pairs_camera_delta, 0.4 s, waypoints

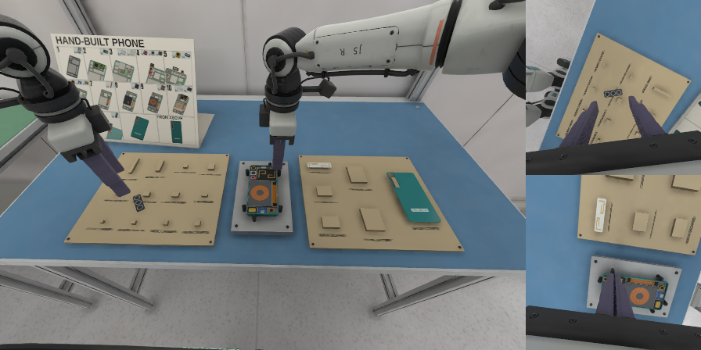R 37 -30 539, 0 65 76, -3 76 -65, 2. L -314 8 460, 0 65 76, -54 -64 55, 63. Base. Head 2 50. Camera 453, 0 -65 -76

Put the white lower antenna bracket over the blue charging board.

R: position x=+122 y=-23 z=+38 rotation rx=-0.1 ry=+0.0 rz=+0.1 grip=+27 | L: position x=+0 y=+0 z=+1 | base forward=+0 left=+0 turn_left=+0.0
